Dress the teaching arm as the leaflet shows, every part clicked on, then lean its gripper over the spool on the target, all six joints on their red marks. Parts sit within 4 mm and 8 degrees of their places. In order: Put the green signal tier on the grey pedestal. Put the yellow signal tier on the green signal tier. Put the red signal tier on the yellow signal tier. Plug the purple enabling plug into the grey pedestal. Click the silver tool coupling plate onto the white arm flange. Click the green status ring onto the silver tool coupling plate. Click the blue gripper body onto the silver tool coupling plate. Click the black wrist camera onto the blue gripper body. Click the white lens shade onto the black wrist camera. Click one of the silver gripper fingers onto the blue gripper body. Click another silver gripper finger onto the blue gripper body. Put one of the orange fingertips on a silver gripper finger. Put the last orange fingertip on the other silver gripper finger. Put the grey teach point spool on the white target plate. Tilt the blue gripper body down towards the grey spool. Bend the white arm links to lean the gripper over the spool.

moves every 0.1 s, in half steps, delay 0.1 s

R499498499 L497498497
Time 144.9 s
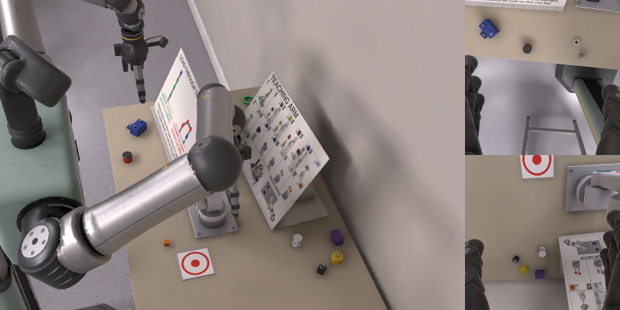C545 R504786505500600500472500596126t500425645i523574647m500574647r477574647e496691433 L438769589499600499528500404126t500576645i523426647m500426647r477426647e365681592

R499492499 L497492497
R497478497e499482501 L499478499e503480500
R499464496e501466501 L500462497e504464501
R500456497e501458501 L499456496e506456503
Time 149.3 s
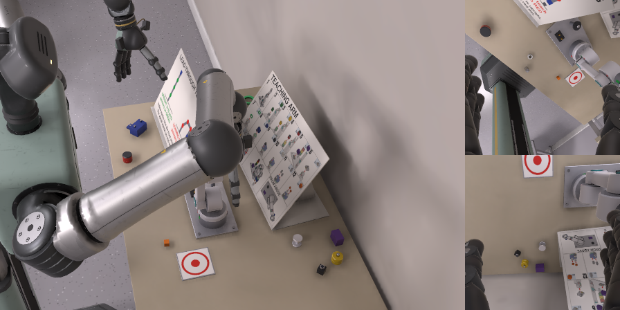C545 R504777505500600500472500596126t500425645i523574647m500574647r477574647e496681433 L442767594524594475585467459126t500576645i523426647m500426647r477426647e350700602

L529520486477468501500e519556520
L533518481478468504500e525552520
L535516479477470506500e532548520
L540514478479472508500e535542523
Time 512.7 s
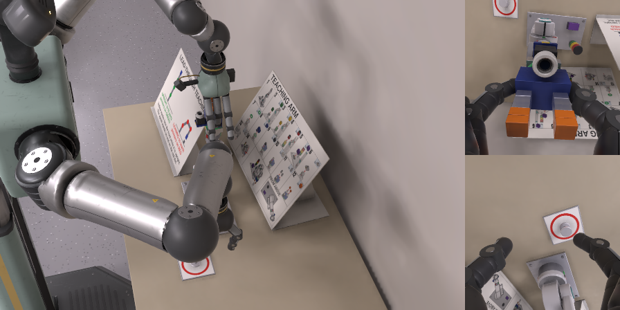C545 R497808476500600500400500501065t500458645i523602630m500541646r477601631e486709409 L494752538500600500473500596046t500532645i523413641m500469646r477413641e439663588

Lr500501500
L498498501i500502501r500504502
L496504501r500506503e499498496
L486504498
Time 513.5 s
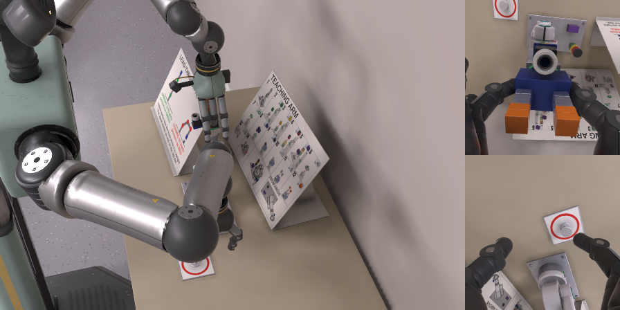C545 R497808476500600500400500501065t500458645i523602630m500541646r477601631e486709409 L490753537501600500473500596045t500532645i523419644m500469646r477421644e437662590

L449532489498500508500i500502501
L455540491497500510500
L461546492497500510500
L466550494497502510500
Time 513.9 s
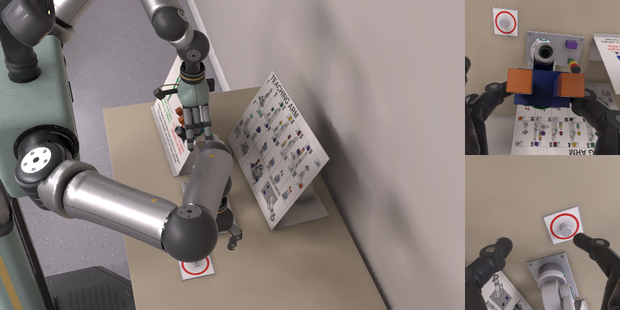C545 R497808476500600500400500501065t500458645i523602630m500541646r477601631e486709409 L480759534496600498472501596045t500532645i523421645m500469646r477423645e439665594

L474554496495502509500e523528507
L484556499488500507500
L489556503477500501500
L495546509464502495500
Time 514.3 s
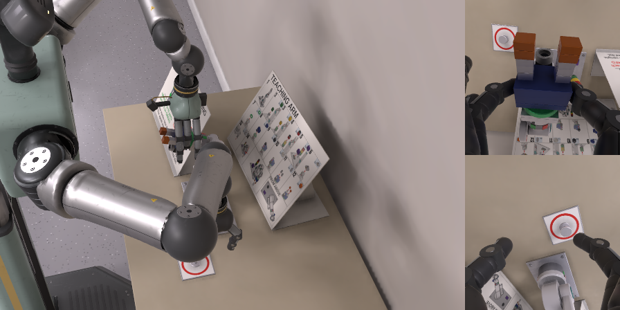C545 R497808476500600500400500501065t500458645i523602630m500541646r477601631e486709409 L474769532491599494473504596045t500532645i523421645m500469646r477423645e442671598

L500532513453504490500
L500518513449504489500
L502508513448504486500e441576612
L502504513448504486500e434578601
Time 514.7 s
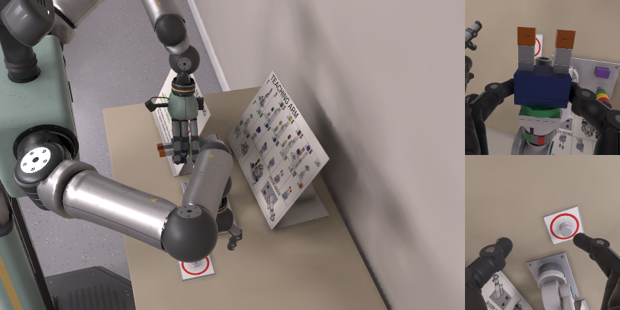C545 R497808476500600500400500501065t500458645i523602630m500541646r477601631e486709409 L473776532495593463476535591045t500532645i523421645m500469647r477423645e437686621

L502504513450502487500e437586585
L503504511460502488500e448572564
L503502509469500491500e461554540
L505502506483500495500e479528521
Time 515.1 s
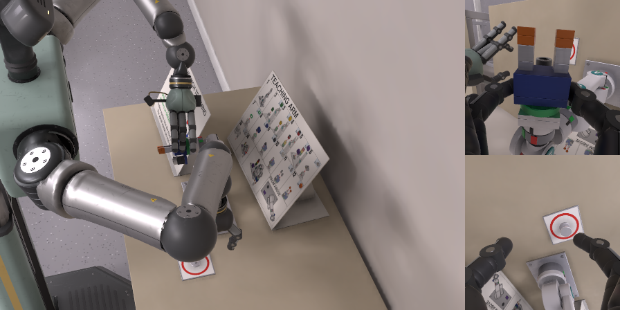C545 R497808476500600500400500501065t500458645i523602630m500541646r477601631e486709409 L472776533502575433483566573045t500532644i523421645m500468647r477423645e425701639

hold
hold
Lt500484496i500501500m500526492
Lt500494499m500509498
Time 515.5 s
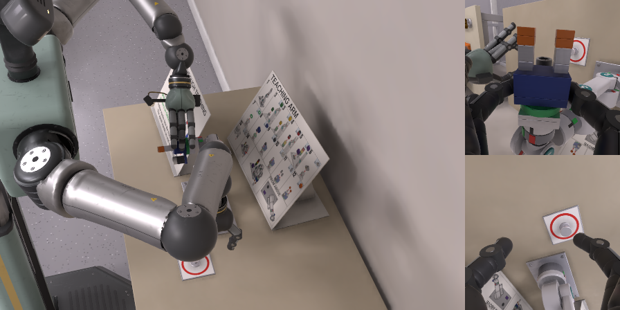C545 R497808476500600500400500501065t500458645i523602630m500541646r477601631e486709409 L472776533503569428485571568046t500532644i523422645m500468647r477423645e422705641

Lt500501500i500499500m500500501
Li500499500m500499500
Lt500501500
Lt500501500
Lt500503500m500499500
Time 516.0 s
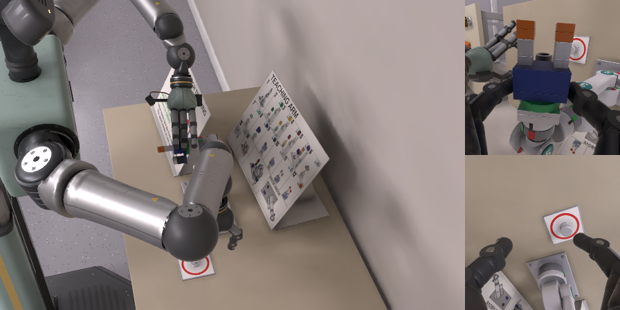C545 R497808476500600500400500501065t500458645i523602630m500541646r477601631e486709409 L474777534504569428485572568050t500533645i523421645m500465647r477423645e422705642

Lt500508500i500492496m500495500r500492496
Lt500509500i500487492m500491499r500486492
Li500483489m500494499r500486492
Lt500504500i500485489r500487492
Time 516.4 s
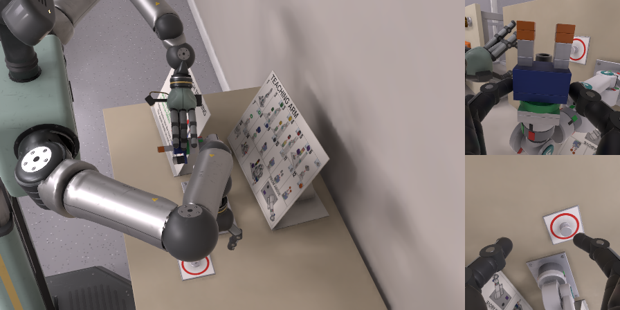C545 R497808476500600500400500501065t500458645i523602630m500541646r477601631e486709409 L473777534504569428485572568060t500539645i523415642m500461647r477416642e422705642

Li500489492r500490493
Li500493495r500492494
Lm500501500r500493495
Li500499499r500495496
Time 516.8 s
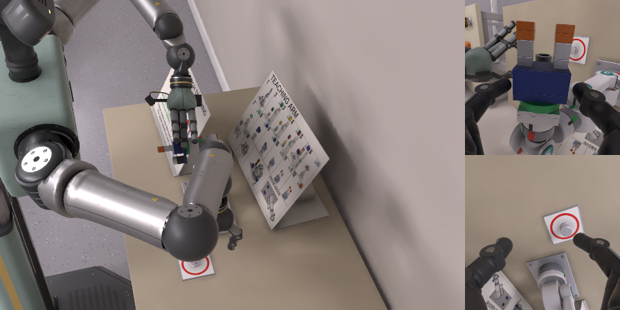C545 R497808476500600500400500501065t500458645i523602630m500541646r477601631e486709409 L473777534504569428485572568066t500542645i523399630m500458646r477403633e422705642

Li500498498
L497496503
L497482518
L496466534501500498500
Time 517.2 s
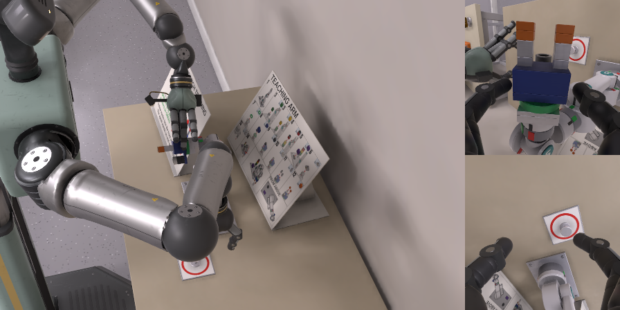C545 R497808476500600500400500501065t500458645i523602630m500541646r477601631e486709409 L473776534504569428485572568066t500542645i523399631m500459646r477398629e421705642

L497456551510496488500
L502456563521490477500
L510472557529492467500
L520492544533498460500t500502500m500498500e481470494
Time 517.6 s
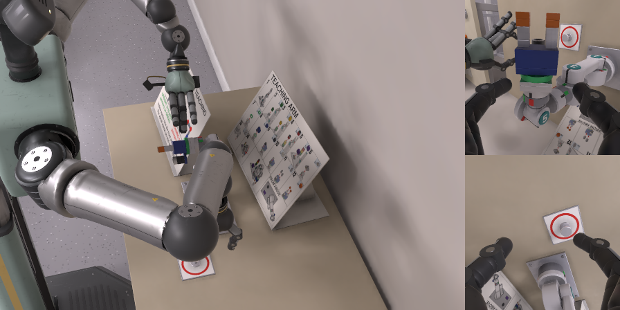C545 R497808476500600500400500501065t500458645i523602630m500541646r477601631e486709409 L474768545513574434488567573066t500542645i523399631m500459646r477398629e411701646

L528502533534514458500t500505500m500495500e496474493
R499494502 L525504526529528459500t500509500m500492500e500486494
R492472519500510500500 L520508523523534459500t500511500m500489500
R483446537502522501500e505454531 L515514525520536456500t500510500m500490500
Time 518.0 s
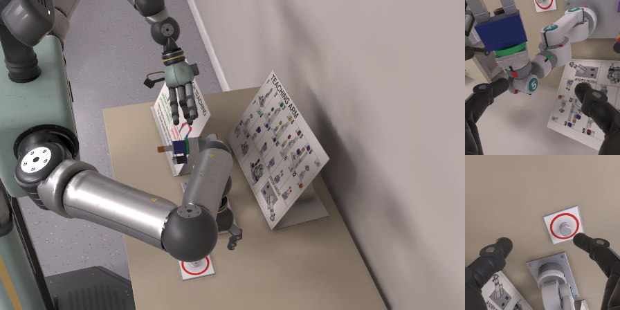C545 R497808476500600500400500501065t500458645i523602630m500541646r477601631e486709409 L480768553531580449514549586073t500546645i523399631m500455646r477398629e407696645

R472418550502536501500e502430536 L509520526516536455500t500507500
R468396557502548499500e494420540 L504524522509536455500
R468388559504558499500e486414540 L501530517506536454500
R470392558504560499500e482418540 L501532517502536452500
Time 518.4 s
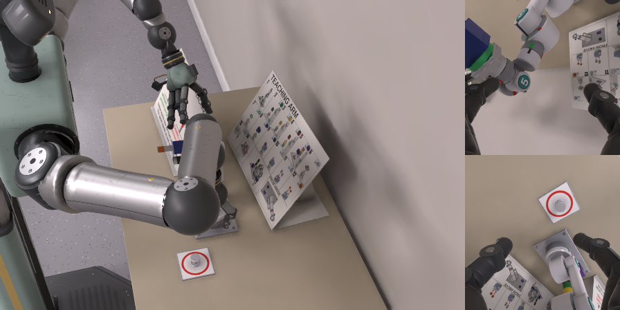C545 R493791487501600502404501526065t500458645i523602630m500541646r477601631e486695416 L483772558543573447551529581092t500555645i523399631m500446646r477398629e401703650

R470396560504562499500e475416547 L502532515495538453500
R470402564502562499500e476424551 L500536513492538456500
R472406573503562497500e481434563 L500540513492542464500
R471414583503560497500e473428577 L502540513491548474500e517534499
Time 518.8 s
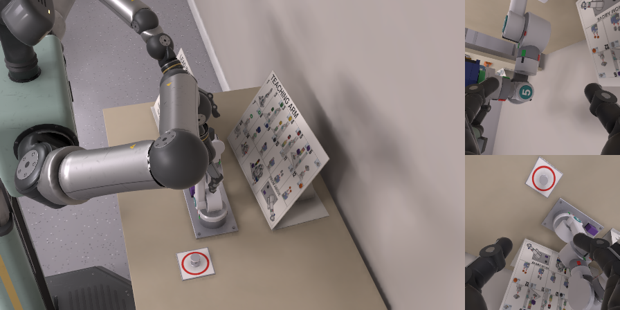C545 R486768501504600504426501567065t500458645i523602630m500541646r477601631e481677426 L483779561549555432578508563093t500556645i523399631m500445646r477398629e391716654

R473430598503558497500e473434596 L503536509493546488500
R474452607503552497500e484456610 L500534506497538497500
R481488592502540499500e499484600 L501524504500528500500
R487518571502530499500 L500516500500518500500
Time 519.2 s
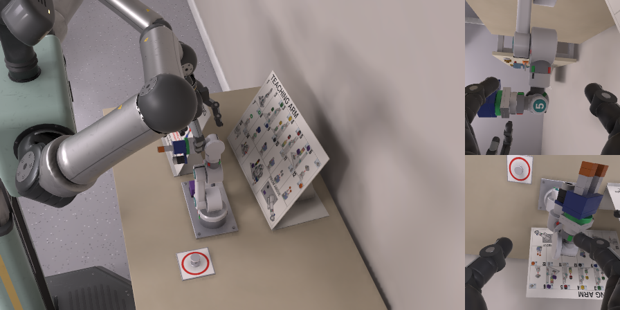C545 R481753522509600503460501592065t500458645i523602630m500541646r477601631e476664446 L484788563530546417594500534093t500556645i523399631m500445646r477398629e397720653

R493530536502516499500 L499506498500508500500
R497528511502506499500
R497516497
R497506495
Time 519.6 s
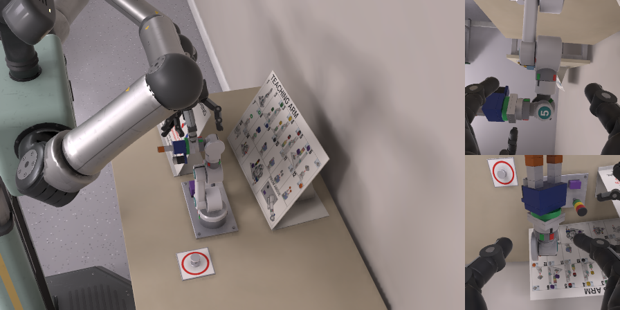C545 R479758533510599502474501597065t500458645i523602630m500541646r477601631e478665458 L483790564523546414597500526093t500556645i523399631m500445646r477398629e401720652

R499500498500500500500 L499498498
hold
hold
hold
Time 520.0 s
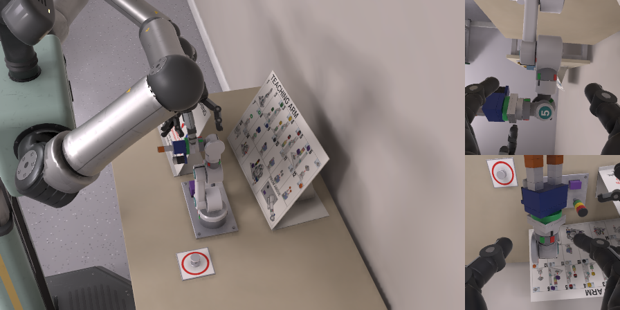C545 R479759532510599502474501597065t500458645i523602630m500541646r477601631e478666459 L483790564523546414597500526093t500556645i523399631m500445646r477398629e401720652

L499500496
R498498493 L500500492
hold
hold
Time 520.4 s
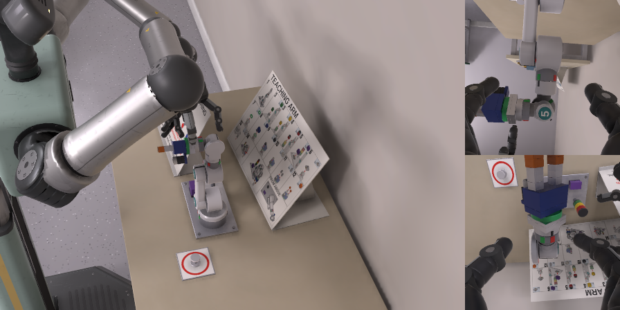C545 R479759532510599502474501597065t500458645i523602630m500541646r477601631e478666458 L484790563523546414597500526093t500556645i523399631m500445646r477398629e402720652

hold
R529504507t500501500m500499500
R557510517
R569522521502500501500
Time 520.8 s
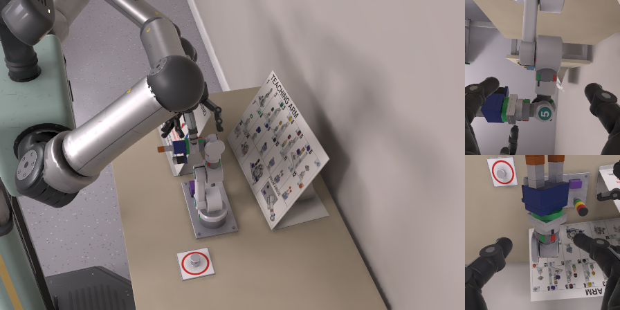C545 R482759533510599502474500597065t500458645i523602630m500541646r477601631e479666459 L484790563523546414597500526093t500556645i523399631m500445646r477398629e402720652

R564532517e515522521
R537544509
R510550501
R497544497
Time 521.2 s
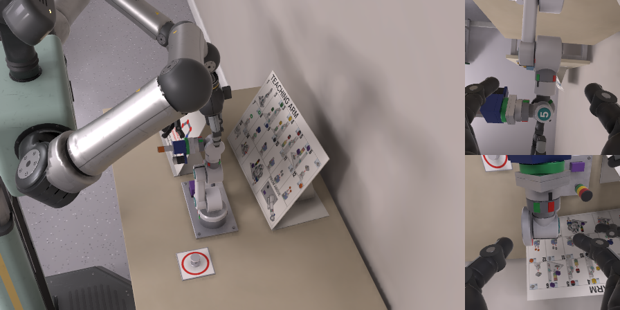C545 R495767537509600503474500597064t500458645i523602630m500540646r477601631e482671463 L484790563523546414597500526093t500556645i523399631m500445646r477398629e402720652

R497528497
R499514498
R499508498
hold
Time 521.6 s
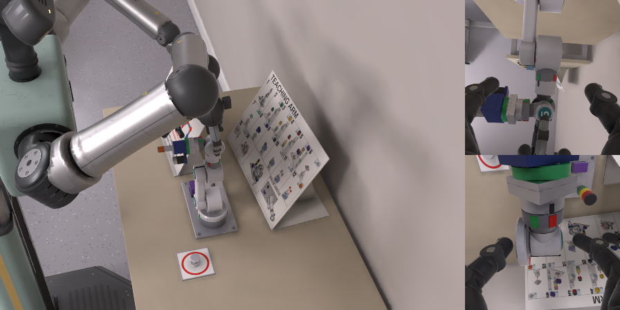C545 R495774537510599503474500597064t500458645i523602630m500540646r477601631e485675464 L484790563523546414597500526093t500556645i523399631m500445646r477398629e402720652

L499498498
Rt500502500m500498500
Rt500505500m500495500
hold
Rt500505500m500495500
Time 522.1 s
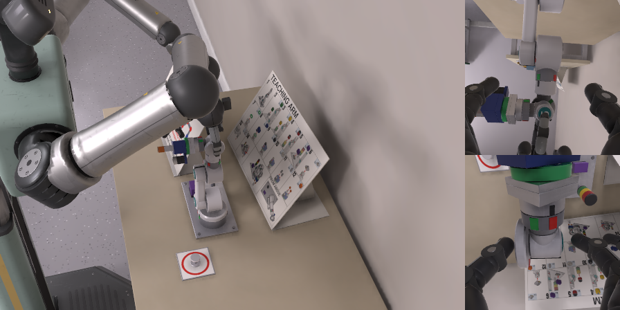C545 R494774537510599503474500597059t500461645i523602630m500538646r477601631e485675464 L484790563523546414597500526093t500556645i523399631m500445646r477398629e402720652

Rt500505500m500495500
Rt500505500m500495500
Rt500505500m500495500
Rt500505500m500495500
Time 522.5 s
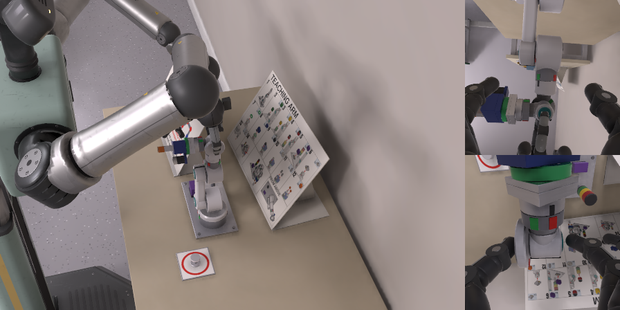C545 R495774537510599503474500597049t500466645i523602630m500532646r477601631e485675464 L484790563523546414597500526093t500556645i523399631m500445646r477398629e402720652

Rt500500501m500495500
Rt500499500m500496500
Rt500501500m500500501
Rt500516496i500499501m500480494r500499500
Rt500530489i500496503m500460481r500497502
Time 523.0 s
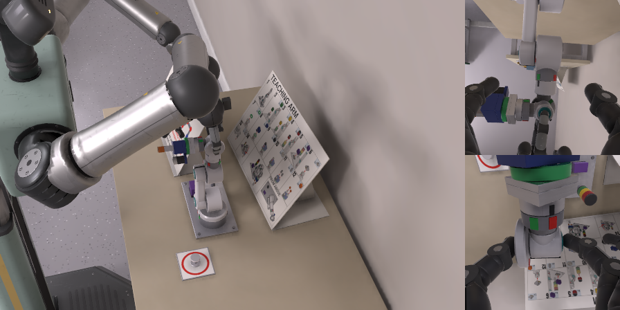C545 R495774537510599503474500597044t500467645i523602630m500528647r477601631e485675464 L484790563523546414597500526093t500556645i523399631m500445646r477398629e402720652

Rt500539482i500493506m500449468r500494505
Ri500494505r500495504
Rt500538483i500494505m500449468r500496503
Ri500493505r500496502
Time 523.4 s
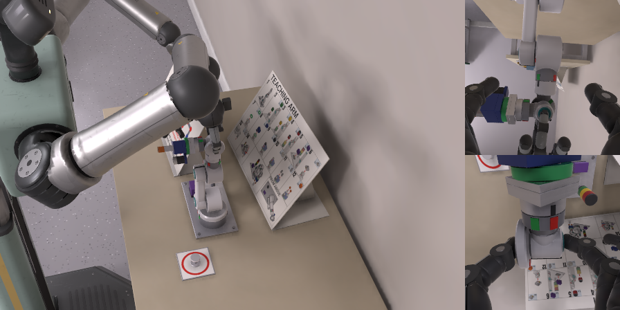C545 R495775537510599503474500597039t500470644i523596635m500526646r477593637e485676464 L484790563523546414597500526093t500556645i523399631m500445646r477398629e402720652

Ri500494504r500497502
hold
R497498497500498500500i500496503
R497498497501486498500i500495503
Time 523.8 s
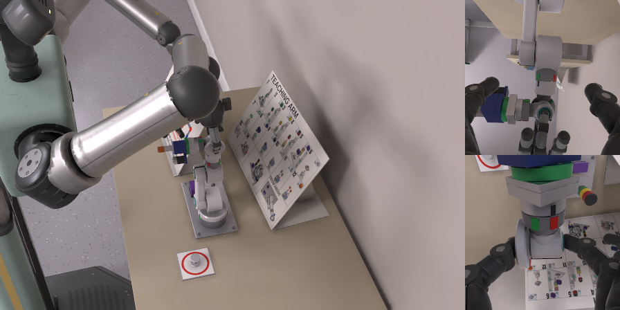C545 R495775537510599503474500597039t500470644i523589640m500526646r477587641e485676464 L484790563523546414597500526093t500556645i523399631m500445646r477398629e402720652

R499498498501470498500
R499498498501456496500i500499500r500502499e494492492
R499498498501448496500i500499500
R499498498503442497500i500498501
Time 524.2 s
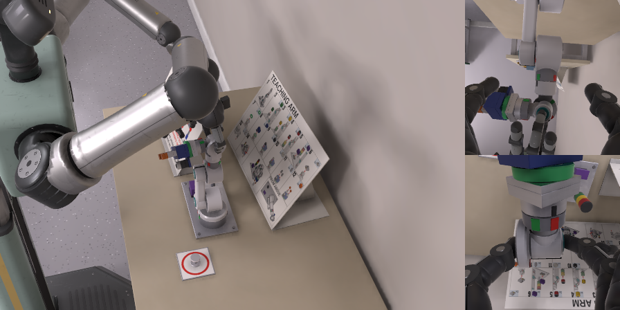C545 R495775537511599506451500587039t500470644i523585642m500526646r477588641e484675463 L484790563523546414597500526093t500556645i523399631m500445646r477398629e402720652

R499498498503442497500i500496502 L499500496
R499498498503442497500e498494485 L503506484
R499498498502442499500 L505514468
R499498498502442499500i500497501 L511524449
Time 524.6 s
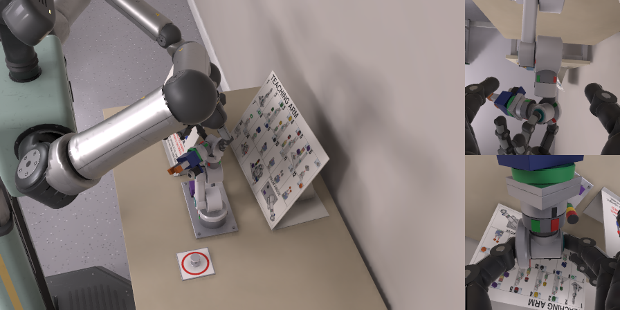C545 R495775536509599513419500559039t500470644i523582644m500526646r477589640e484673458 L484791561523546414597500526093t500556645i523399631m500445646r477398629e403721652

R498498499504442499500 L515532436
R498498499504442499500e498498485 L517534430
R498498499504442499500i500498501 L516534432t500498500i500498498m500502500
R498498499504442499500 L513528443m500503500
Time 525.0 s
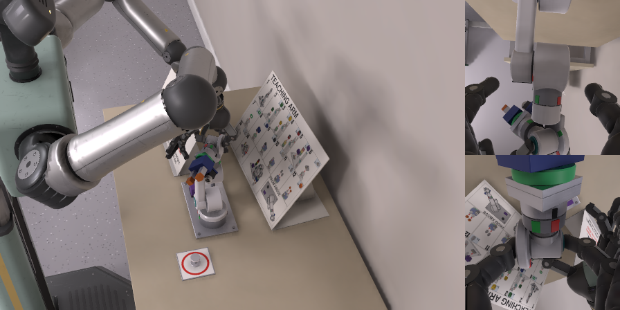C545 R495775537503598517402500520039t500470644i523579645m500526646r477589640e484673455 L488799548523547414597500526093t500556645i523399631m500445646r477398629e414725648

R498498499506444500500 L509522457t500496500m500502500
R498496499504454499500 L505514468t500496500i500498498m500505500
R496496499502466501500 L502508480m500506500
R496498499502480501500 L500504492
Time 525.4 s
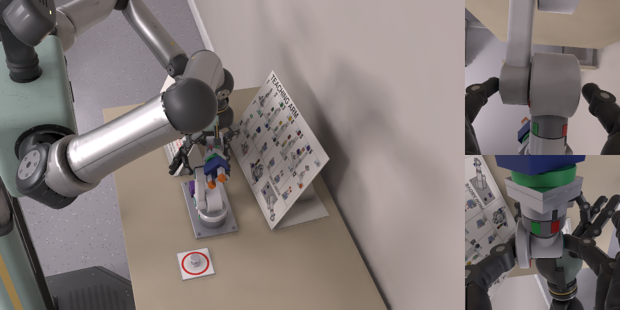C545 R495775537496598520401500483039t500470644i523578645m500526646r477589640e484673453 L490803539523547415597500526086t500552645i523400631m500449646r477398629e422729644

L499500498t500498500m500501500
Lt500497500
hold
Lt500497500
Lt500497500
hold
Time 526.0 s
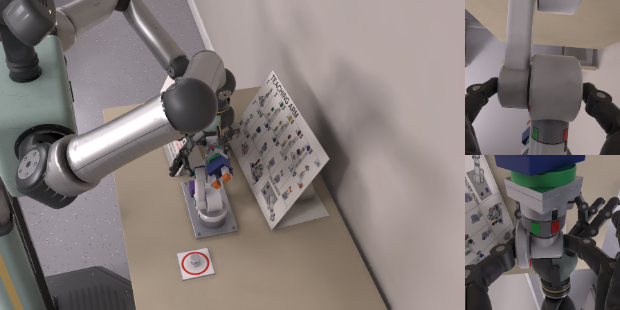C545 R495775537495598520403500477039t500470644i523578645m500526646r477589640e484673452 L490804539523547415597500526081t500548645i523400631m500449646r477398629e423730643

Lt500498500
Lt500498500
hold
Lt500498500
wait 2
Lt500499500
Lt500499500
hold
Lt500498500
hold
Lt500496500
Lt500496500
Lt500496500
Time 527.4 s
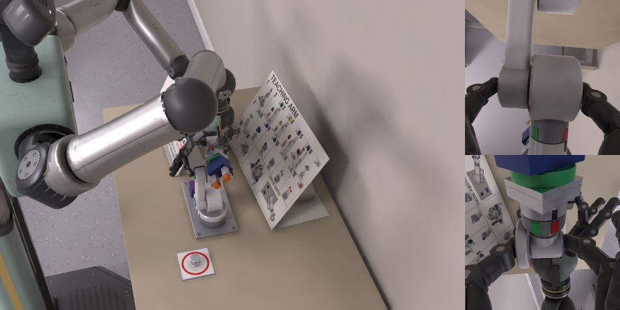C545 R495775537495598520403500477039t500470644i523578645m500526646r477589640e484673452 L490804539523547415597500526076t500543645i523400631m500449646r477398629e423730643

Lt500496500
Lt500500501
Lt500486498i500499499m500525499r500502502
Lt500471493i500502501m500547490r500506505
R497498497 Lt500460486i500505504m500562478
R500498485e498496493 L499498498i500506505r500506505
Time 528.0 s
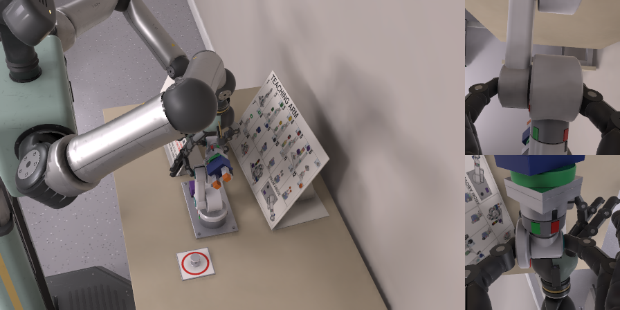C545 R495775537495598520403500477039t500470644i523578645m500526646r477589640e484673452 L490804538523547415597500526069t500539645i523403634m500452646r477401632e423730643

R503500470499500502500 Lt500459485i500505503m500561477r500506505
R509506450499500502500 Lt500460485i500503502r500507505
R513514435499500502500 Lt500469491m500549487r500504503
R515526429498500501500 Lt500489498i500499500m500518499r500499499
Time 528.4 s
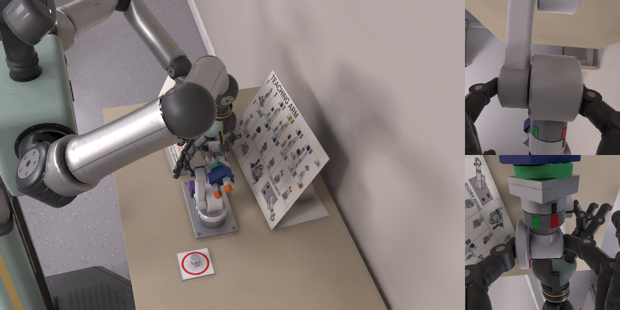C545 R497775531495598521403499477039t500470644i523578645m500526646r477589640e484673448 L490804538523547414597500526069t500538645i523410639m500452646r477408638e423730643

R514534433493498502500 Lt500501500i500499499m500500501r500495496
R512540439489498501500e516530480 Li500499499
R509542442486502498500e516528490 L498498501t500501500i500499499m500499500r500497498
R501542442482510497500e513522500 L496492507
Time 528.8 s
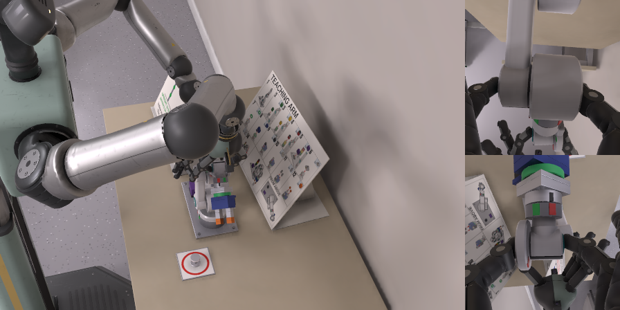C545 R500782518494598517403498476039t500470644i523578645m500526646r477589640e485677440 L490804539523547415597500526073t500541645i523412640m500450647r477405635e423730643

R489538438478520496500e515526500 L493484517t500502500m500498500
R476534441478528498500e515524500 L489468528t500509500i500494496m500495500r500499499
R465536443480532498500 L487454536t500517500i500489492m500491500r500496497
R456536451482534499500 L486438540t500516500i500490493r500495496
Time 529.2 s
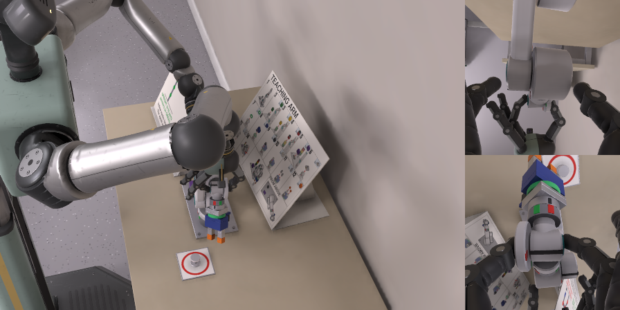C545 R498790507497600505400497492039t500470644i523578645m500526646r477589640e488682438 L489799544523547415597500526081t500545645i523410639m500446647r477403634e419727645

R454538459484536499500 L485428542t500509500i500495496m500497500r500496496e454460520
R457534470485530500500 L489428536i500495496
R463528478489524501500 L491432529i500495495m500502500r500498498
R473520486491516502500 L492450519m500503500r500498498
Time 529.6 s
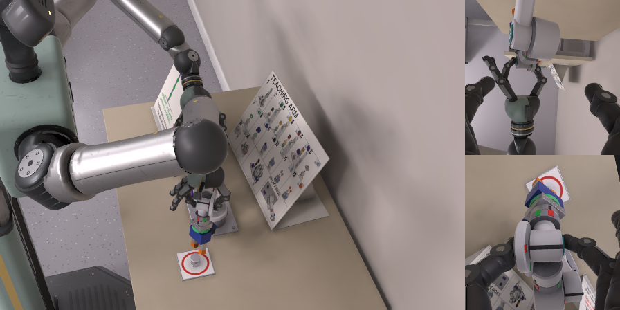C545 R489797500496600496401497516038t500470644i523578645m500526646r477589640e489685439 L487784552523546415596500526097t500556645i523401632m500441647r477401633e409720650

R482514490493510502500 L495470509m500503500
R489508495 Lm500503500r500496496
R495506496498502499500 L500494500r500496496
hold
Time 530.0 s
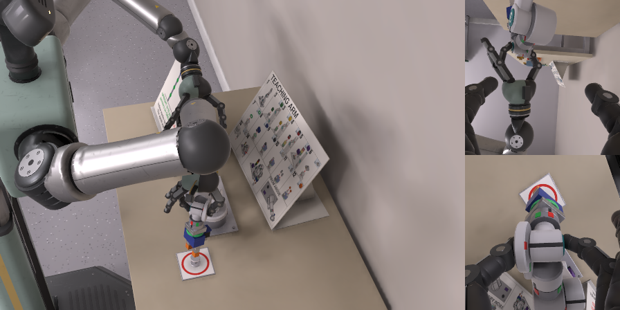C545 R487800498495600493403497522038t500470644i523578645m500526646r477589640e491687441 L486779554523546414597500526094t500557645i523398629m500444647r477402633e404717651

hold
hold
hold
L498500499r500496496
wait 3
R493510494497502497500 Lr500496496
R490520491498502493500
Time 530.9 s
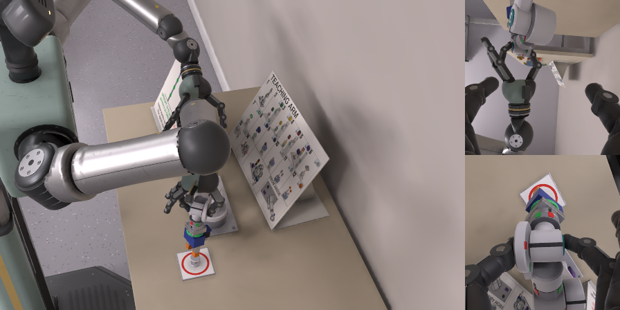C545 R487800498495600493403497522038t500470644i523578645m500526646r477589640e491687440 L486779554523546414597500526094t500557645i523398629m500445647r477402633e404717651

R486528490497502491500e508508521 L498498499
R486530490497504491500e509510526
R488526492496504493500 Lr500496496
R491518495497502495500
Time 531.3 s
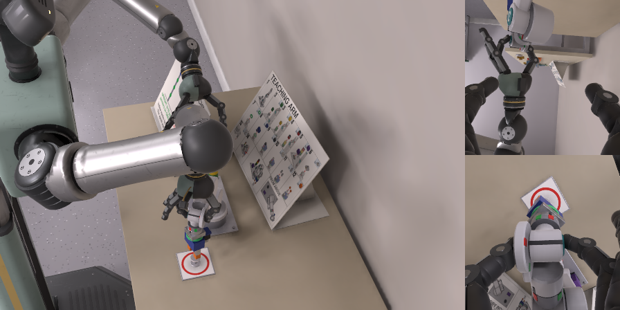C545 R485805497501600492403502524039t500470644i523578645m500526646r477589640e492689443 L486779554523546414597500526094t500557645i523398629m500445647r477402633e404717651

R495508496
R496504499499500498500
R498502499 Lr500496496
hold
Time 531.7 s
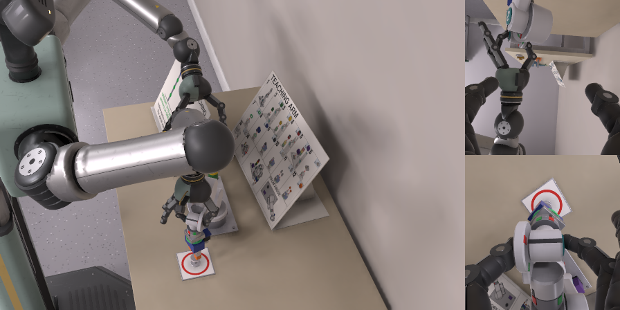C545 R484807496502600491403505525039t500470644i523578645m500526646r477589640e493690444 L486779554523546414597500526094t500557645i523398629m500445647r477403634e404717651

Rt500529489m500458480
R498500499t500510498m500484496
Rt500499500m500500501 Lr500496497
hold
R499500498m500501500
Rt500500499 Lr500496496
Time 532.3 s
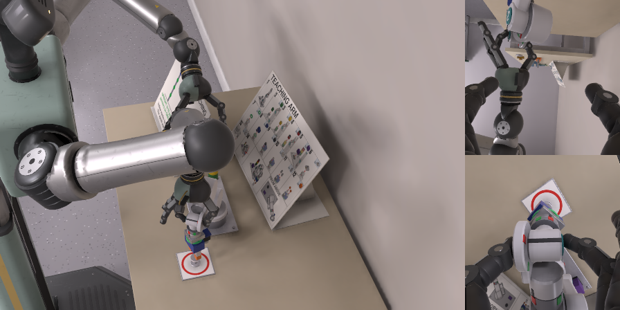C545 R484807496503600491403505525043t500467644i523578645m500528647r477589640e493690445 L486779554523546414597500526094t500557645i523398629m500445647r477402633e404717651

Rt500498500m500502499
Rt500494500i500508496m500508499r500505497 Lr500496497
Rt500490501i500514492m500512500r500507495 Lr500498498
Rt500492501i500514492m500509501 Lr500496497
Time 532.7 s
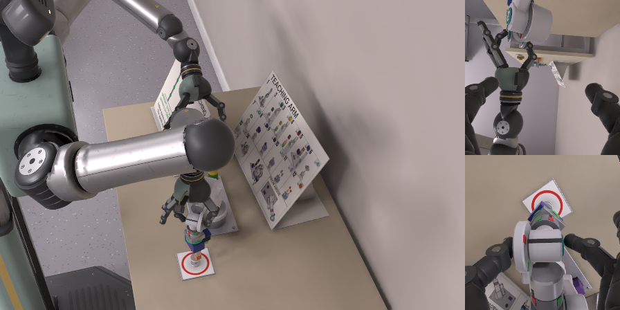C545 R484807496503600491403505525051t500464644i523581644m500533646r477591639e493690445 L486779555523546414597500526094t500557645i523398629m500445647r477399631e404717651

Rt500496501i500513491m500504501r500509492
Ri500511492 Lr500499499
Rt500501500i500509493r500507494
Ri500506495r500507494 Lr500499499
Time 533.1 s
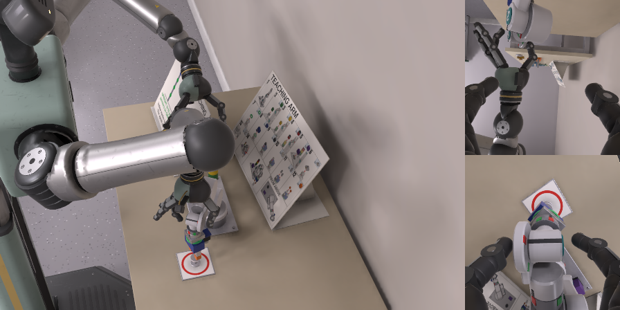C545 R484807496503600491403505525063t500458645i523597633m500539647r477596635e493690445 L486779555523546414597500526094t500557645i523398629m500445647r477398630e404717651

Ri500504497r500507494
Rr500503497
R498496499r500501499
R497488497
